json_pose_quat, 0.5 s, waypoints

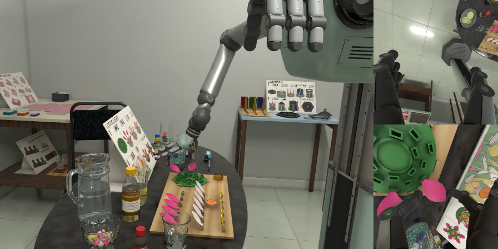R 397 -467 60, 42 -7 -91, 90 20 40, 48, tips 0 -33 144, 23 101 131, 0 32 147, -23 100 131. L 376 413 550, 0 0 -100, 0 -100 0, 126, tips 0 76 145, 23 -74 147, 0 -74 147, -23 -74 147. Base. Camera 537 823 530, -14 -97 -22, -99 13 3
{"right": {"position": [0.397, -0.467, 0.060], "rotation": [0.187, 0.624, 0.751, 0.109], "gripper": 0.048, "thumb": [0.000, -0.033, 0.144], "index": [0.023, 0.101, 0.131], "middle": [0.000, 0.032, 0.147], "ring": [-0.023, 0.100, 0.131]}, "left": {"position": [0.376, 0.413, 0.550], "rotation": [0.000, 1.000, 0.000, -0.001], "gripper": 0.126, "thumb": [0.000, 0.076, 0.145], "index": [0.023, -0.074, 0.147], "middle": [0.000, -0.074, 0.147], "ring": [-0.023, -0.074, 0.147]}, "base": [0.000, 0.000, 0.000]}

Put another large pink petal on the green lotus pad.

{"right": {"position": [0.407, -0.391, 0.101], "rotation": [0.145, 0.567, 0.801, 0.123], "thumb": [0.000, -0.034, 0.145], "index": [0.023, 0.102, 0.129], "ring": [-0.023, 0.103, 0.128]}, "left": {"rotation": [0.001, 1.000, 0.000, 0.000]}}
